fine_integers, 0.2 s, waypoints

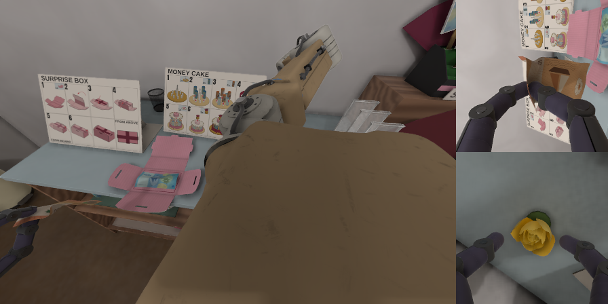R -117 -820 881, -6 -25 -97, 76 62 -21, 61, tips 0 -39 146, 0 38 147. L 383 -116 1082, 2 -100 -9, 0 9 -100, 0, tips 0 3 146, 0 -8 147. Base. Head -80 46. Camera 35 -82 1345, 12 -68 -73, -98 -18 0
-11702,-82024,88101,12892,27820,-3989,6086,0,-3910,14578,0,3836,14666,38301,-11598,108226,-311,23069,-21098,0,0,299,14578,0,-770,14738,0,0,0,-13904,8091

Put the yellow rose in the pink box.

-11740,-82082,86220,12899,27822,-4015,4126,0,-2710,14578,0,2636,14666,38310,-11606,108227,-314,23063,-21102,0,0,-2367,12846,0,3177,11919,-1,-1,0,-13888,8097
